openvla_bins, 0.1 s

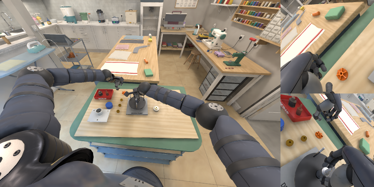R -25 43 719, 0 70 71, -36 -66 66, 17, tips 15 31 124, 23 63 125, 6 62 125, -10 43 56, -22 41 51. L -175 -53 814, 0 70 72, -31 68 -66, 16, tips 17 -25 106, 17 -69 108, 7 -44 74, -10 -41 65, -22 -40 59. Base. Head 22 46. Camera 651, 0 -70 -72

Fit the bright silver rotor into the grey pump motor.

128 129 130 128 128 128 4 128 128 128 128 128 128 128 128 128 128 128 128 128 128 128 128 128 128 128 128 128 43 128 128 128 128 128 128 128 128 128 128 128 128 128 128 128 128 128 128 128 128
